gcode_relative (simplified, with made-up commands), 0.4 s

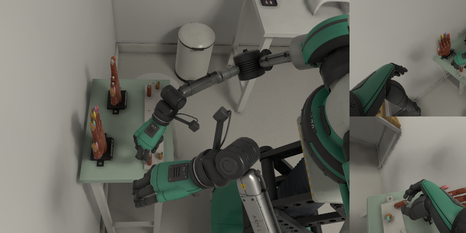R 536 -25 79, 4 -2 -100, 61 80 1, 19, tips 15 30 125, 24 64 126, 6 65 125, -10 40 66, -22 39 60. L 477 218 375, 0 0 -100, -100 0 0, 96, tips 15 12 123, 21 -106 124, 4 -106 125, -13 -107 122, -28 -104 102. Base. Camera 494 484 1023, -3 -58 -82, -100 -5 7

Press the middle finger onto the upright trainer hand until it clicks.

T1 G91 G1 X-0.8 Y0.4 Z-0.6 A0.0 B0.0 C0.0 S0.0
T1 M100 (thumb) 0.1 0.9 0.3
T1 M100 (index) 0.1 -5.7 0.1
T1 M100 (middle) 0.0 -2.9 0.1
